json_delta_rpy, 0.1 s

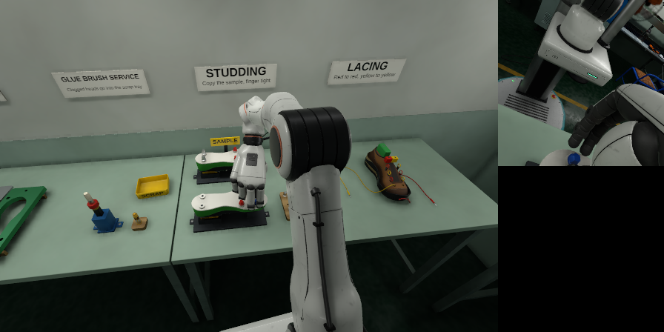R 524 -2 145, 0 0 -100, -95 33 0, 22, tips 21 45 177, 34 88 178, 9 88 178, -14 57 92, -31 55 82. Base. Camera 24 137 761, 73 -17 -67, -22 -97 0

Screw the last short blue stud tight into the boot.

{"arm": {"rotation": {"roll": -0.3, "pitch": 0.1, "yaw": 11.5}, "little": {"little_x": 0.5, "little_y": 0.9, "little_z": 1.7}}}
